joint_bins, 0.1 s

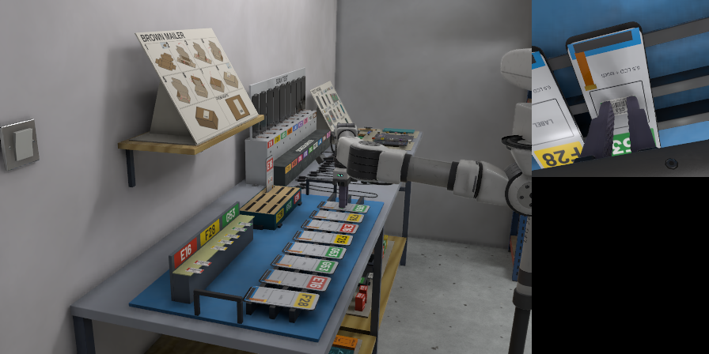R joints 19 95 93 81 85 88 -75, 548 -509 52, 0 0 -100, -41 -91 0, 16. Torso joints 573. Camera 894 1137 632, -6 -96 -28, -100 6 -1

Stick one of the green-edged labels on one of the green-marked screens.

127 130 128 132 129 128 125 37 128
